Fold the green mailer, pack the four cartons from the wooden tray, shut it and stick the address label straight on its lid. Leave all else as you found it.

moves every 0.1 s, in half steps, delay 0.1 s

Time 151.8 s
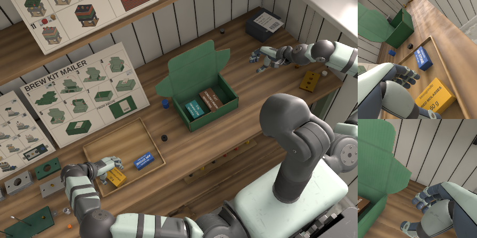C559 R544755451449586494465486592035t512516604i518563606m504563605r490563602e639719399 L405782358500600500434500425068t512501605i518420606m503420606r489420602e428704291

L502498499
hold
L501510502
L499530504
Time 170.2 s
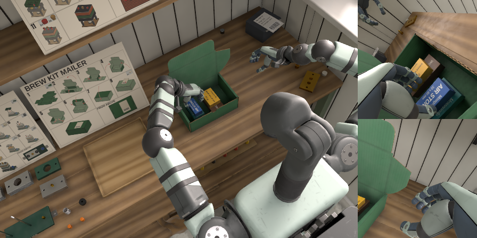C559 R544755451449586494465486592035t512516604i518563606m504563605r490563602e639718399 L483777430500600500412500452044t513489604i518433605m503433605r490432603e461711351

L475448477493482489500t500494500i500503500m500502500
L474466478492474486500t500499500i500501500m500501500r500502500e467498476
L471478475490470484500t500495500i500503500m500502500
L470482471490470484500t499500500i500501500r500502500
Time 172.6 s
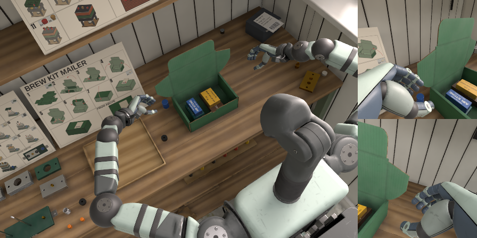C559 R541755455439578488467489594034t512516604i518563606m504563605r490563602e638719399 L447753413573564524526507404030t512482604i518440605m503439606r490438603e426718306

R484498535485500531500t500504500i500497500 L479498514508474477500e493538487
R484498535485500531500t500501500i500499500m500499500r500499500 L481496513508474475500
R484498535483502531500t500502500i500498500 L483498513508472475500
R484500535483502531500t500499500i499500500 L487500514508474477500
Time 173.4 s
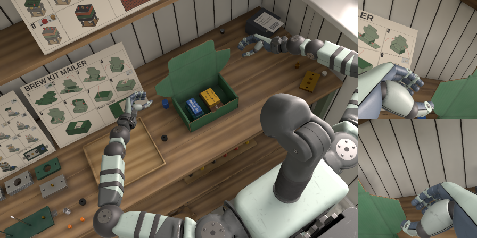C559 R532754471411538474471498596031t513517605i517560605m504561605r490561602e630722407 L441753422573533560563501422030t512482604i518440605m503439606r490438603e425731301

R475506509494500510500 L520508530501498498500
L508504508
hold
hold
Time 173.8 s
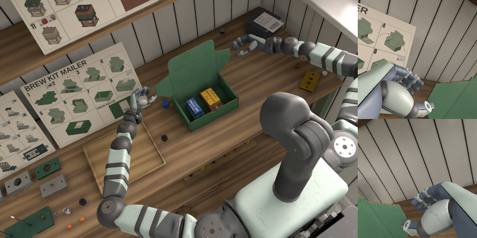C559 R528755473409531472471500596030t513518604i518560605m504561605r490561602e625724410 L444755428573531561564500424030t512482604i518440605m503439606r490438603e426733307

hold
hold
L499500502
hold
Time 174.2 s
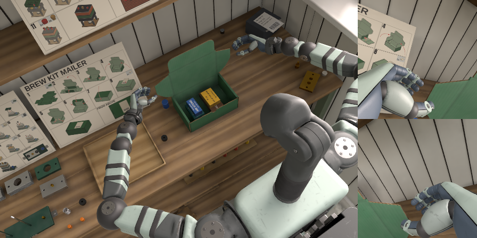C559 R528755473409531473471500596030t513518604i518560605m504561605r490561602e625724410 L444755428573531561564500424030t512482604i518440605m503439606r490438603e426733307

hold
hold
R501508487i500499500m500499500r500499500 L508508492t500499500i500501500m500501499r500501500
R501520479t500501500 L515520486t500498500m500502499r500502500
R502524475t500503500i500498500r500498500 L518526483t500497500i500500501
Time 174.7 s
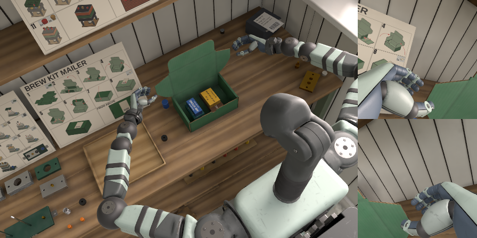C559 R528756472409531473471500596029t513518604i518560605m504560605r490561602e626724410 L445755428573531561564500423030t512482604i518440605m503439605r490439603e426733307

R502522475t500506499i500496499m500499500 L518526483t501494499i500502500m500502500r500502500
R502524475t500501500i500499500m500498500 L519524485t500499500i500502500
R500524477t500503500i500497500m500499500r500498500 L519524485t500497499r500502500
R500524477t500499500i500500501r500499500 L519524485t500501500
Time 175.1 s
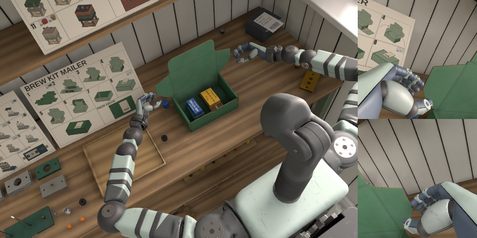C559 R528761467409531473471500596023t513522604i518557605m504559605r490559602e628726408 L449761425573531561564500424023t513478604i518442605m504442605r490441603e426736305

R502522475t500501500i500499500r500498500 L519524485t500499500i500501500r500502500
R502522475t500505499i500497499m500498500e507514496 L521524484t500495500i500503500m500501500
R502524475t500501500i500499499r500498500 L518524483t500499500i500502500m500502500r500502500
R502524477t500501500i500498500m499500500 L519522485t500499500m500501500
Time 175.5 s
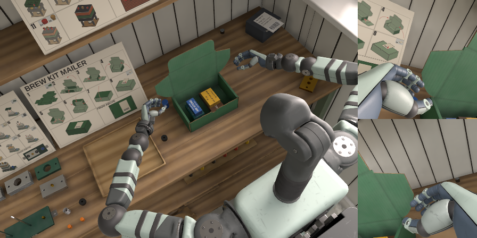C559 R528767462409531473471500596021t513523604i518556605m504558605r490557602e630728407 L453767422573531561565500424021t513477604i518443605m504442605r490443603e426738303

R500522477t500502500i500497500m499500500r500498500 L519524485500498500500t500497499i500503499m500502500r500502500
R500524475t500500501i500499500m500498500 L519524485t500500501i500501500
R502524477t500502500m500499500r500498500 L517524485t500499500i500501500m500501500r500502500e503518495
R502524477t500499500r500499500 L519524485t500502501i500499501e503518497
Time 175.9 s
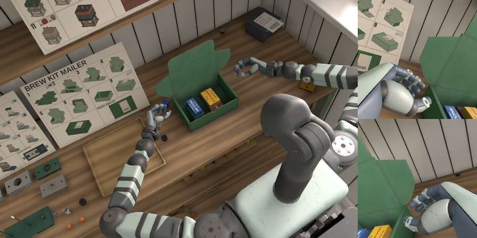C559 R528773457409531473471500596017t513525604i518553605m503557605r490555602e631730407 L457772419572531562565500424016t513474604i518446605m504444605r490445603e426741302

R502524475t500501500i500499500m500497500r500498500 L519524485t500501500e503518497
R502524475t500502500i499500500m500499500 L521524484t500496499i500502500m500501500
R500522477t500506499i499498500m500499500 L519522485t500499500i500502500
R500512485t499500500i500499500m500498500 L510512489m500499500
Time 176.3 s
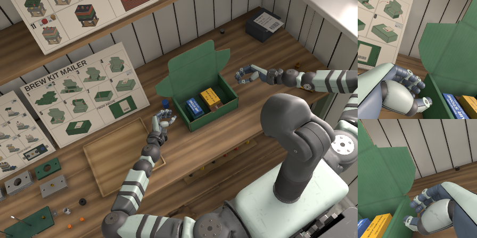C559 R529778452409531473471500596016t513526604i518553605m503555605r490553602e631732406 L461778416572531562565500424017t513475604i518445606m504445605r490446603e426745300

Rt500502500m500499500 L503504495t500497499i500503499m500501500
Rt500497500 Lt500500501i500501500
Rt500501500r500498500 Lt500499500i500501500m500500501r500502500
Rt501505499i500497500m500498500r500495500 Lt500496499i500503499m500501500r500505500
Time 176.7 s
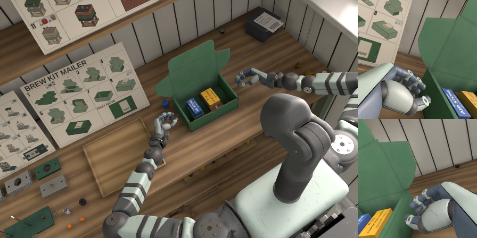C559 R529780450409531473471500596012t513528604i518552605m503554605r490553602e631732406 L462780415572531562565500424013t513472604i518448605m504446605r490446603e426746300

Rt500502500i500498500m500497500r500498500 Lt500499500i500502500m500502500r500504500
Rt500502500i500496500m500495500r500496500 Lt500497500i500504500m500505500r500506500
Rt499501501i500496500m500495500r500496500 Lm500505500r500506500
Rt500502501m500495500 Lt500497500i500504500m500505500r500506500
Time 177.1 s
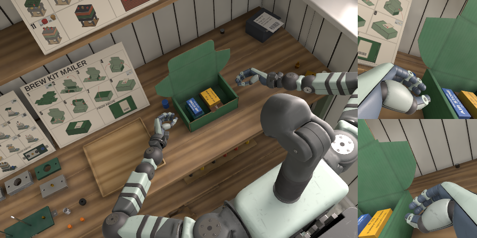C559 R529780451409531473471500596008t513530604i518550605m503551605r490549602e631732406 L463780415572531562565500424009t513471604i518450605m504448605r490451603e426746300

Rt500503500i500496500m500495500r500496500 Lt500497500i500504500m500505500r500505499
Rt500504500i500496500m500495500r500496500 Lt500497500i500504500m500505500
Rt500505500i500496500m500495500 Lt500497500i500505500m500505500
Ri500496500m500497500 Lt500497500m500505500
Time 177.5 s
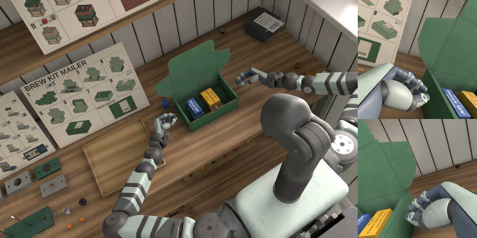C559 R529780451409531473471500596000t513533604i518545605m503545605r490544602e631732406 L463780415572531562565500424000t513467604i518455605m504454605r490458602e426746300

R499498498501502502500t500504498i500497499 L501498498500498500500t500496501m500503500
R498494494501514504500t501508497i499494498m500497499 L503494497502486499500t500497499i499503499m500501499
R500490492499526504500t500505498i499496499m500498499 L505490497505474497500t501492497i499506498m500502499
R499488488500530506500 L509486496505470497500t500496498i500503499m500501499
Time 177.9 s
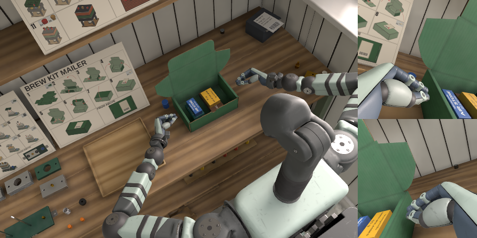C559 R529780451407530477476500597000t512535604i518543605m503542605r490542602e632733406 L463779415569530565569500427000t513466605i518457606m504458605r490458602e426746300

R496486486500532508500 L513486495505470497500t500495499i500504499m500502500
R493484487500532506500 L514484498507468496500
R490482486500532506500 L516484500507468496500
R486480487500532508500i500497499 L519480503505470497500t501497499i500502499m500500499
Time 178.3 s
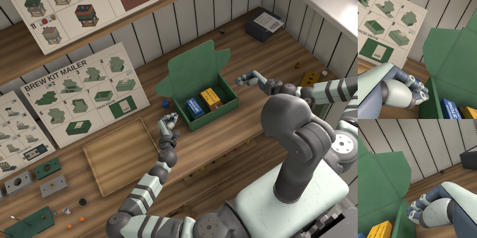C559 R528777449403526500499500600000t512535604i517543606m503541605r490542602e632734405 L464776415553525581584501445000t512465605i518458606m504459605r490458602e428750302

R484476488500530508500 L520476505506470498500e526538543
R484476488502528506500e462522522 L519476508508470498500
R482476488502528506500 L517476508508472498500t501495498i499504499m500501500
R481478492502526506500 L515476510506474498500
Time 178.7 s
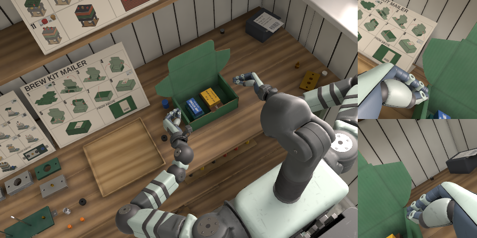C559 R525772447405521522522500597000t512535604i518543606m503541605r490542602e626737409 L468771417533520592594500466000t513465605i518457606m503458605r490458602e433758311

R480478495503524505500 L514478513506476498500
R481478497503522505500 L512478515506480500500e556524570
R483480498501520504500t501504499i500498499 L517476516506482500500e577570542
R478482493501514504500e445562502 L514480513504484501500e589594516
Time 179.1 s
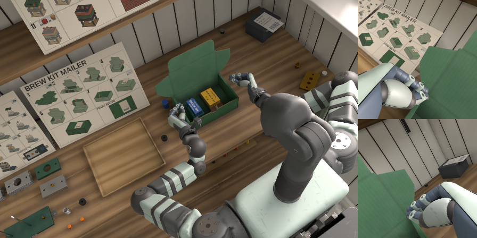C559 R521767447410517539540499592000t512535604i518543606m503541605r490542602e612744415 L470767420517517597598500483000t512465604i518457606m503458605r490458602e443763326

R482486494501512504500t501504499e469596477 L504488507502486501500e580578504
R489488499503512503500t501504499e479610460 L503488505502488501500e567554505
R494486502504512501500e474608449 L504488507502488501500t500496499i500503499e562538509
R496488507502512499500e467586453 L503488512502490501500e557526512
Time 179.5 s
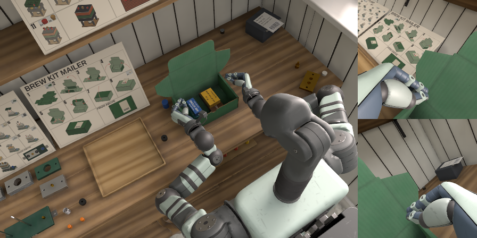C559 R517764447413515547548500588000t512534605i518541605m503541605r490542602e604762411 L471764423507515599600500493000t512465604i518457606m503458605r490458602e460779329

R488486511501512502500e458558467 L504486515502492499500i500502499e550516518
R482484509501508502500e453540479 L503482520502494499500t500497499e544508519
R479484508t501504499e461528483 L504482522502496499500e539502517
R483486505502502499500e472516489 L502486516e528500511
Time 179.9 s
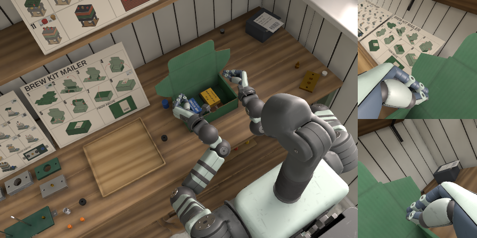C559 R514761449417514554554500584000t512534605i518541605m503541605r490542602e596776403 L472761427500514599600500500000t512465605i518459605m503458605r490458602e472783332

Ri500501500 L502494506501498502500
L501498498
hold
hold
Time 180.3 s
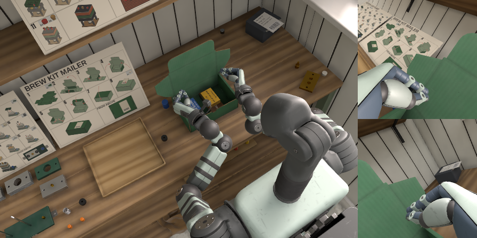C559 R512760450417514554555500584000t512534605i518541605m503541605r490542602e592778401 L472759429499514599600501501000t512466605i518459605m503459605r490458602e476784334

Rt500503498
L499498496
R501496496t500504498 Li500499500
Rt501505499i501500500 L498498494t501497499
Rt501505499
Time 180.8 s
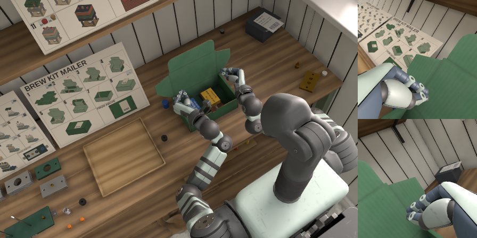C559 R512760450417514554555500584000t511534604i518541605m503541605r490542602e592778401 L472759429499514599600501501000t512466605i518459605m503459605r490458602e476784334

hold
Rt500504499 L501498498t500496499
Rt500503499i500501500 Lt500496498
hold
hold
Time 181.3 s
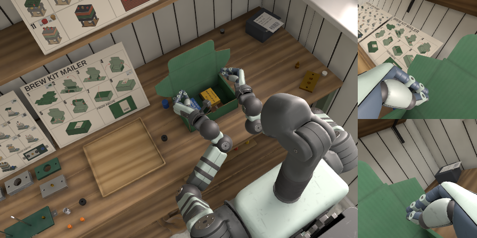C559 R512760450417514554555500584000t512534604i519541605m503541605r490542602e592778401 L472759429499514599600501501000t512466604i518459605m503459605r490458602e475784334

Lt501495499i501500500
Lt501495499
hold
Lt500497499
hold
hold
Li499500500
Rt501504499 Lt500496499
hold
Lt501495498
hold
hold
hold
Li500502499
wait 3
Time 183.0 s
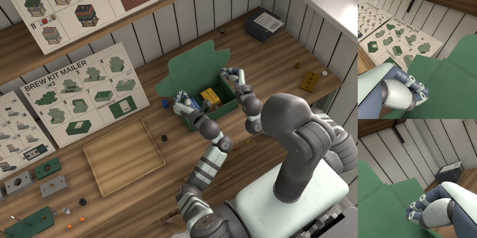C559 R512760450417514554555500584000t512534604i518541605m503541605r490542602e592778401 L472759429499514599600501501000t512465604i518459605m503459605r490458602e475784334

hold
hold
Lt500496499
Li500499500
Rt500503499
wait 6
Rt501504499
hold
hold
hold
R508492506500490500500 L486496493498510501500
R518488514501480498500t500502499i500501500m500501500r500501500 L472494489496520499500t500498499i501498501m500500499r500499500
R525490516501476496500t500501499i500503500m500502500e627424518 L470494487496524499500t500500499i501496501m500498500r500498500
R526494514498476494500t500496500i501507501m500506501r500505500e618416508 L469494485496524501500t500506500i501491501m500494500r500494500
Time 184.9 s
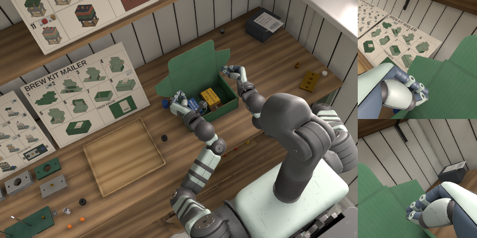C559 R514759452414514549549499587000t512534604i518541605m503541605r490542602e603773404 L469759428506516599600500494000t511466604i518459605m503459605r490458602e469784329

R526496514498474494500t500492500i501510500m500509500r500509500e599418499 L467494486497524503500t500509500i500490500m500491500r500491500
R527496516498474494500t501498500i501506500m500503500r500503500e580420496 L467494486496526501500t500503500i500493500m500496500r500497500e435488432
R530498519496472493500t501497500i499506499m500504500r500504500e563424494 L465494486496528501500t501503500i500494499m500496500r500496500e436480436
R530496521496470493500i499503500m500501500r500501500e551432491 L463494485494528502500i500497499e444474444
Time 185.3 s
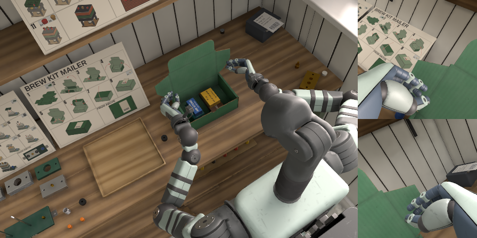C559 R519758456407518533533498594006t512529604i519547606m503548605r490549602e624756405 L463758426523518595597501476008t511472604i519451606m503451605r490451602e454783315

R533494522498470492500t500496500i499505500m500505500r500505500 L461496483494530502500t501505501i499495500m500494501r500494500e447464454
R533494524498468492500t500498500i500502500m500502500r500502500 L459496484492532502500t500503501i499498500m500497501r500497500e443450463
R530492527498468492500t500496500i500504500m500505500r500505500 L457496486492534500500t500505500i499495500m500495500r500495500e443440473
R524490529498468492500t500499500i500502500m500502500r500502500 L457492493492534500500t500501500i500499500m500498500r500498500e448436485
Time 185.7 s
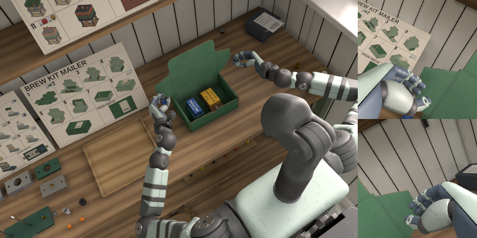C559 R526757461403523510510499599012t512527604i518552605m503551605r490552602e634743402 L455757423543523587589502455015t512475604i518447606m503447606r490447602e442775305

R512490532500466494500t500496500i500505500m500505500r500505500 L460490506492534502500t501504500i500496500m500495500r500495500e459436502
R501490535500466494500t500498500i500502500m500502500r500501500 L468490519495532503500t501501500i500499500m500498500r500498500e472440520
R491488537500468494500t500495500i500504500m500505500r500504500 L472488526495532503500t500504500i500496500m500496500r500496500e482444534
R488488532502472493500t500494500i500505500m500505500r500505500 L476488525495530503500t500504500i500496500m500496500r500496500e488448540
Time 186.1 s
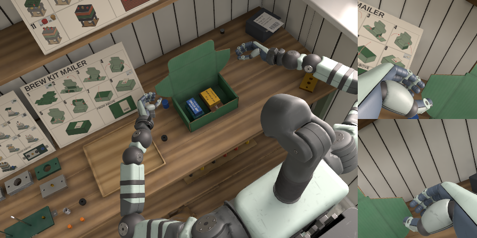C559 R529756468405528486485500599019t512524604i518556605m503555605r490556602e632741404 L448756424563528572575500434022t513478604i518443605m503443605r490443602e433761305

R491492515501482496500 L487492514e494468526
R498494501 L496494501501504502500
hold
hold
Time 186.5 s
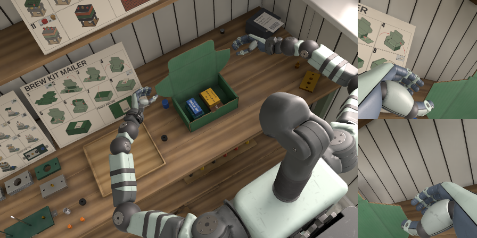C559 R527755473409531472471500596029t512518604i518560605m503560605r490561602e626741408 L445754428572531562565500424029t513481604i518440606m503439605r490439602e431754309

L499500498500500500500
hold
R500502500
hold
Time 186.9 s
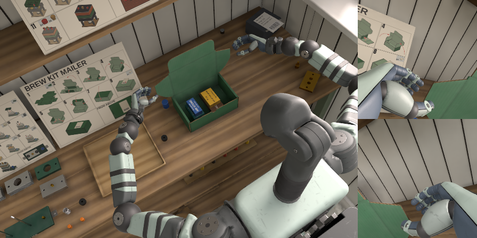C559 R527755472409531473471500596030t512518604i518561605m503560605r490561602e626741408 L445754428572531562565500424030t513481604i518439606m503439605r490439602e431754309

hold
R499498496
hold
Rt501501500i500499500 Lt500499500i500501500m500501500
R493500496t501502500r500497500 L507502502t500498500i500502500r500503500
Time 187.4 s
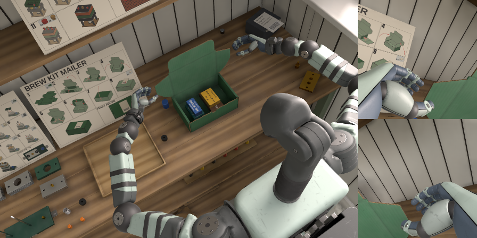C559 R527755473409531473471500596030t512518604i518561605m503560605r490561602e626742408 L445754428572531562565500424030t513481604i518439606m503439605r490439602e431754309

R481504492t501506499i499497499m500499499r500495500 L515506510t500493499i500504499m500502499r500505500e501494512
R475508490t500501500i500498500m500499500r500499500 L521508515t500498500i500502500m500502500r500501500e500486515
R473508491t500503500i500496500m500496500r500498500 L521506517m500502500r500502500e502488516
R473508491t500502501r500496500 L522508515t500498500i500502500m500501500r500505500e505494519
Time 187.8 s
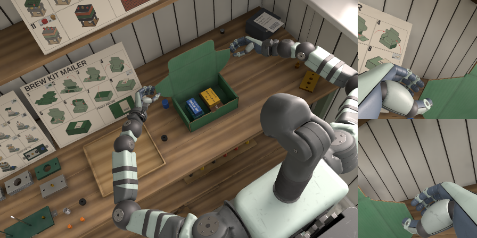C559 R523756471409531473471500596025t513521604i518558605m503559605r490558602e624743409 L448756431572531562565500424023t513478604i518442605m503441605r490442602e431752311

R473506491t500503500i500495500m500496500 L522508515t500500501i500501500m500501500r500501500
R479504491t500504500m500496500 L515504510t500496500i500505500m500505500r500503500
Rt500503499m500499500 L507500502r500502500
Rt500506499i500497499m500499500 Lt500498500i500501500m500501500
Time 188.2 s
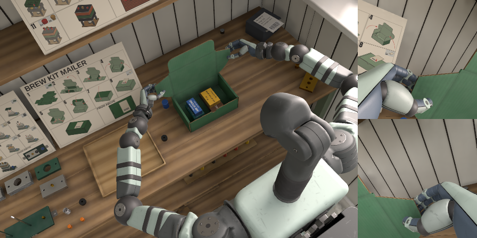C559 R518758470409531473471500596017t513524604i518553605m503554605r490554602e621744410 L452757434572531562565500424019t513476605i518445605m503444605r490445602e432752314

Rt500501500i500499500m500498500r500499500 Lt500494498i500503499m500501499r500504500
Rt500502500i500496500m500496500r500496500 Lt500499500i500502500m500502500r500501500
Rt499502501m500496501r500496500 Lt500496500i500505500m500505500r500504500
Ri500496500m500496500r500495500 Lr500504500
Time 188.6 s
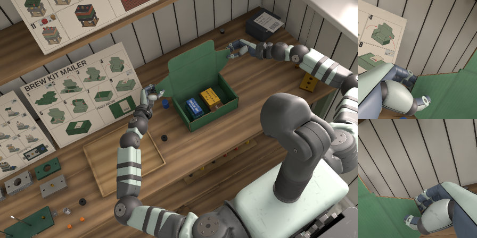C559 R518758470409531473471500596011t513527604i518551605m503552605r490551602e621744410 L452757434572531562565500424012t513472604i518448605m503447605r490448602e432752314

Rt500503500i500496500m500495500r500495500 Lt500497500i500505500m500505500r500504500
Rt500505500i500496500m500494500r500495500 Lt500496500i500505500m500505500r500505500
Rt500505500i500495500m500495500r500495500 Lt500496500i500505500m500505500r500505500
Ri500495500m500495500r500499500 Lt500496500i500505500m500505500r500503500
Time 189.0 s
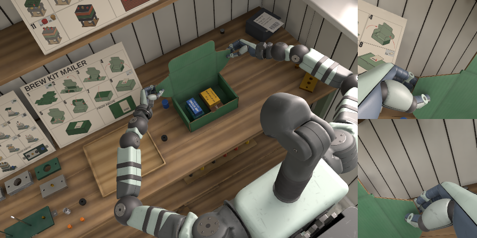C559 R518758470409531473471500596003t513531605i518546605m503546606r490546602e621744410 L452757434572531562565500424003t513469604i518454606m503453605r489453602e432752314

Rt500503498i500499499m500499499r500499499 Lt500500499i500503500m500501500r500501500
R499498496t501507497i499498498r500498499 Lt500495498i499502498m500500499r500502499
Rr500498499 Lt501493497i499503498m500501499
R503500489501508502500t501509498i500496499m501497499r500499500 L506500492502492499500m500501499
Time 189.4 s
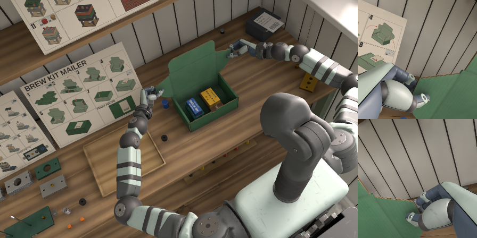C559 R518758470409531473471500596000t512532604i518544605m503545605r489546602e621744410 L452757434572531562565500424001t513469604i517456605m503454605r489454602e432752314

R507500480499522504500t501508498 L512502482503478497500t501493498m500502499
R511500470500530506500r500498499 L518502475505472495500i500504499
R507502465500530506500m500496499 L522502474505470495500
R502502467500530506500 L525504479505468497500
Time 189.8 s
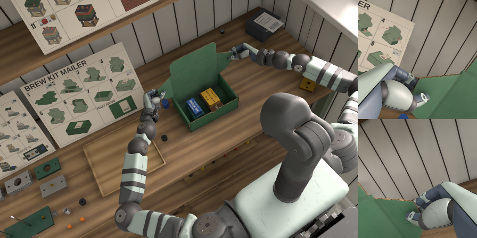C559 R520758466405528488488499599000t512532604i518544605m504545606r489547603e626745407 L454758431562528574577500436000t513468604i517456605m503454605r489453602e432755310

R498504468500530508500r501497499 L530504482505470497500e516536500
R493504465500530508500 L534504487507470496500
R488504464500530506500 L537504490507470496500
R485504467500530508500 L537504492506470498500
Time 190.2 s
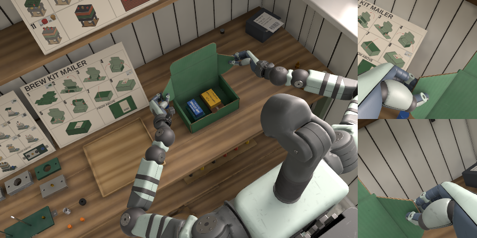C559 R521758461403523511512499599000t512533604i518544605m503545606r490546602e630746404 L458758427542523588590501456000t513467604i518455606m503454605r489454602e434762308

R482506470500530508500 L538504496506470498500
R480504472502530506500 L535504499508472498500
R479504475502526506500 L529504501506474498500t499495499
R482504478502524506500e436564507 L525504500504476499500e539490579
